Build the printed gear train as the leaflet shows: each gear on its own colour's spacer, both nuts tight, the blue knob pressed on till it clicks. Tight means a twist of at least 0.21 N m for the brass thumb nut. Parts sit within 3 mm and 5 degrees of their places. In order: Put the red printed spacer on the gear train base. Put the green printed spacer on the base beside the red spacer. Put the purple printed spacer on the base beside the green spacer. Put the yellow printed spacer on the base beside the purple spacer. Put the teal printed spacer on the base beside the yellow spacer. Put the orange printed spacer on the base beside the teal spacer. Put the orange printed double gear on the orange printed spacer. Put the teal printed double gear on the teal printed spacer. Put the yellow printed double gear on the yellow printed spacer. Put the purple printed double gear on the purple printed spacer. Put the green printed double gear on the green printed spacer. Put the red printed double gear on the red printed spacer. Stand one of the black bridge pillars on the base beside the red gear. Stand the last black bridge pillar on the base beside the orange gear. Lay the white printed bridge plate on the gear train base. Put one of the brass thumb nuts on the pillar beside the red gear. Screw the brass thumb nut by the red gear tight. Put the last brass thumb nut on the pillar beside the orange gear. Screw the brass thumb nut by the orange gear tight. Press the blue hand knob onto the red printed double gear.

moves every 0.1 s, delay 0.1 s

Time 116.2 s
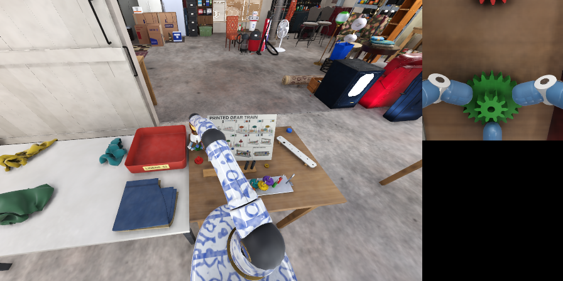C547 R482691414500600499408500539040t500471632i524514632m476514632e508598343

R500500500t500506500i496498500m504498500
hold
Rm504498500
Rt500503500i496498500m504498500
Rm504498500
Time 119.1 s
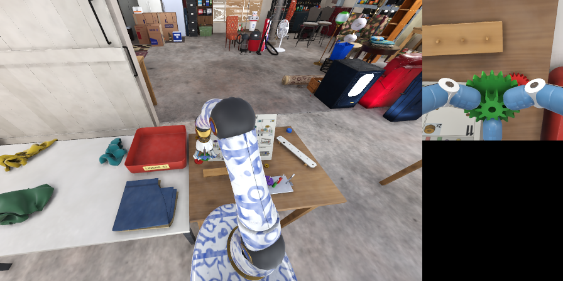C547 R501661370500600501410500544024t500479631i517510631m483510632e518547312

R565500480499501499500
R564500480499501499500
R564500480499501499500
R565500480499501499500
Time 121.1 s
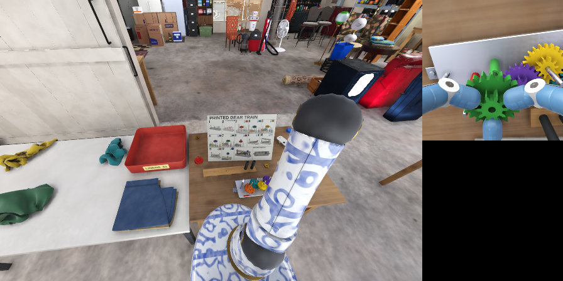C547 R594664340501600500414501551024t500479631i517510631m483510632e557539302

R499505500504501501500
R499505500503501501500
R499505499
R500505500
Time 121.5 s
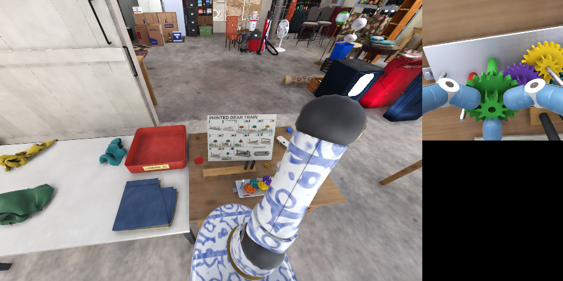C547 R594666341499600504415497552024t500479631i517510631m483510632e558540302

R500506500
R500505500
R500503500
hold
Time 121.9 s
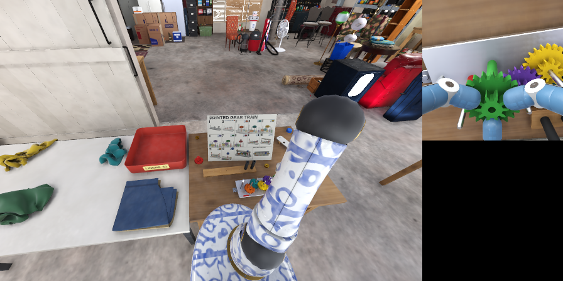C547 R594668340499600504415497552024t500479632i517510631m483510632e559541303

hold
R500506500
R500512500
R500515500
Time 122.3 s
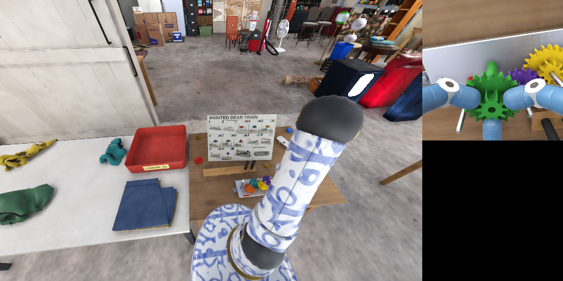C547 R594670340499600504415497552024t500479632i517510631m483509632e560541304

R500514500
R500511500
R500508500i493494496m509493493
R500504500501500500500
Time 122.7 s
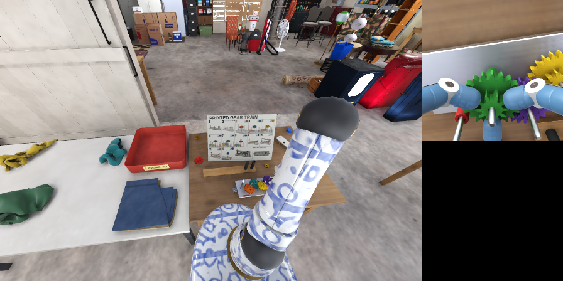C547 R594675340499600504415497552024t500479632i517510631m483509632e563544308

hold
hold
R500499500t500505498i494496497m507495495
R500498500t500502499i498499499m502498498
R500498500t500499500i501500500m499500500
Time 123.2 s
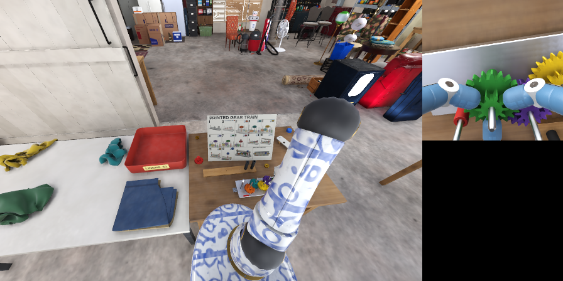C547 R594676340499600504415497552024t500479632i517509631m483509632e564544308

R500498500t500499500i501501500m499501500
R500494500t500498500i502501500m498501500
R500490500499499500500
R500484500499498500500m498501500
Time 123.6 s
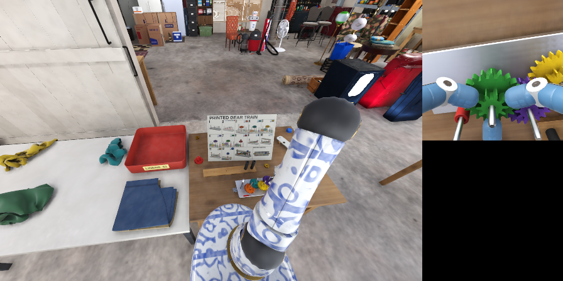C547 R594675340499600504415497552027t500477632i519510632m482510632e563543307

R499480501i501501500m498501500
R494477503500499500500
R486478505499498500500i501501501
R474486511
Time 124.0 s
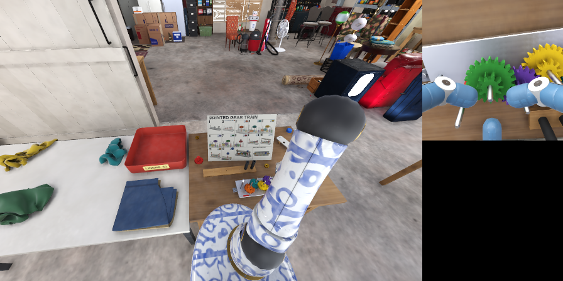C547 R593667341499600504414497551031t500476632i520511632m480511632e559540302

R464495516499499500500
R455499520499498500500
R449500521
R444500523500499501500
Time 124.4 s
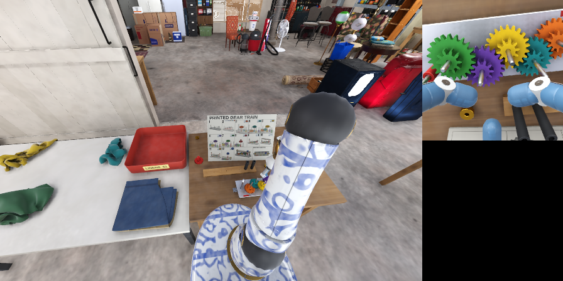C547 R579663347500600502412499548031t500476632i521512633m479511632e551538301

R441500525500498501500
R440500525
R439500526500498501500e474505512
R439500526
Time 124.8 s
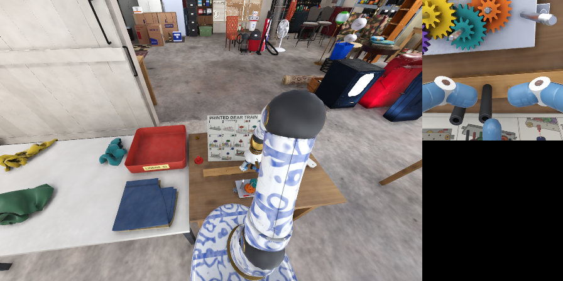C547 R554663357500600502411499546031t500476632i521512633m479511632e542539304

R439500525500499501500
R439500525500498501500
R440500525
R440500525500498501500
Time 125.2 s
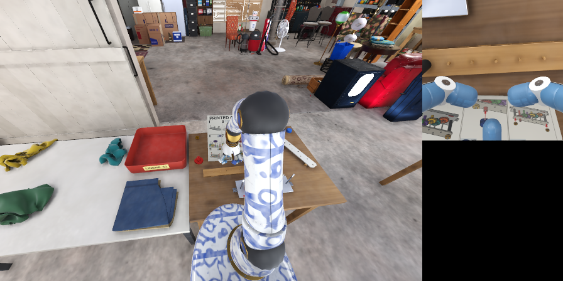C547 R528663368500600501410499544031t500476632i521512633m479511632e530543310

R440501525
R443510524500499500500
R447521522500498500500
R455527520
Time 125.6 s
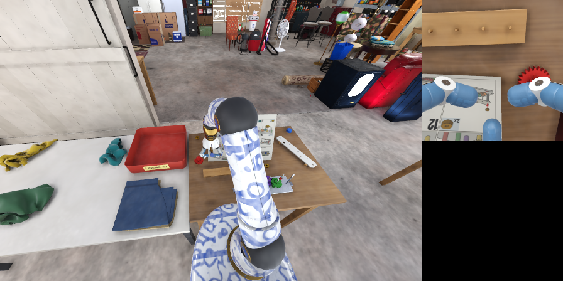C547 R503665378500600500410500543031t500476632i521512633m479511632e518550317

R465528516500498501500
R476522511
R484515507501499501500
R492507504501499501500
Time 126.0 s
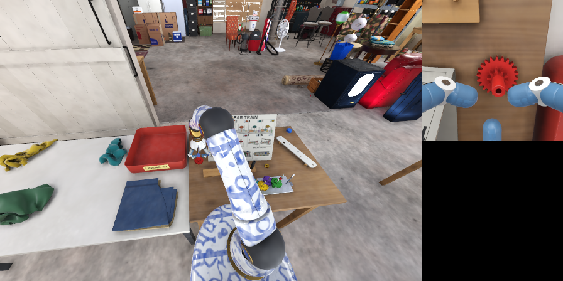C547 R487676385501600499409501540031t500476632i521512633m479511632e509563326

hold
hold
R501500500
R501501500
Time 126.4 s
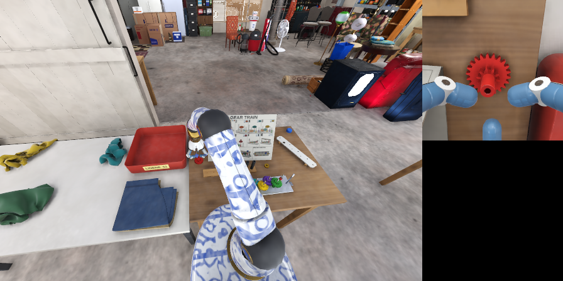C547 R485678386500600499408500540031t500476632i521512633m479511632e508564327

R502507500
R503513500
R502517500500500499500e494510504
R501518500e493511504
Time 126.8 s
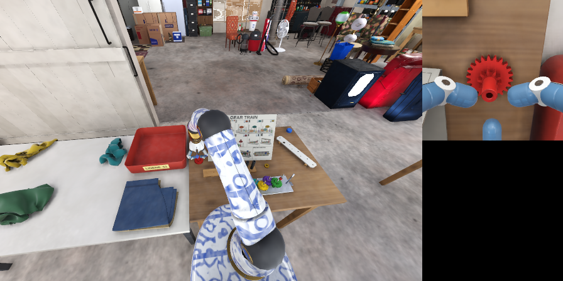C547 R485681386500600499408500540031t500476632i521512633m479511632e508566328

R500515500e495509504
R501511500
hold
hold
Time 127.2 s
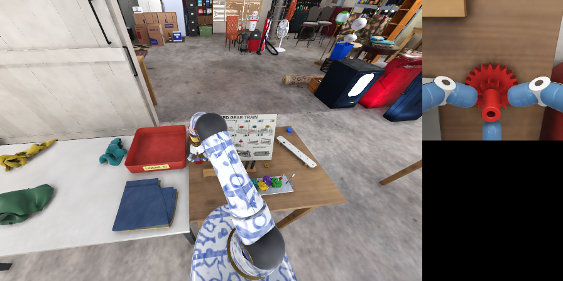C547 R486687386501600499408501540031t500476632i521512633m479511632e506569329

hold
R500500500t500505501i495498500m504498501
hold
Rt500505500i495497500m504498500
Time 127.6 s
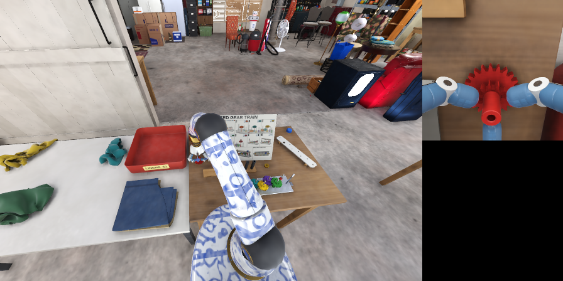C547 R486687386501600499408501540027t500479633i519511633m481511633e506570330

Rt500504500i496497500m505498500
Rt500503500i496497500m505498500
Rt500504500i495497500m505497500
Rt500504500i495497500m505497500
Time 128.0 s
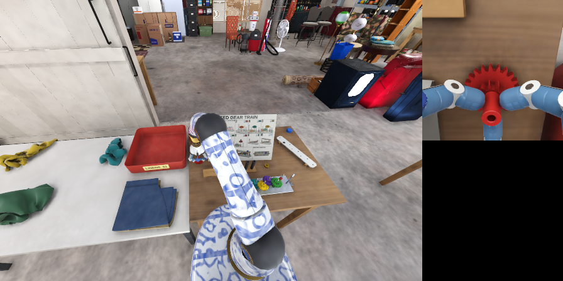C547 R486687386501600499408501540016t500484633i513508633m486508633e506570330

Rt500500499i499500499m501499499
Rt500502497i495497496m505497496
Rt500506495i491495492m510494492
Rt500509494i488493490m512493490
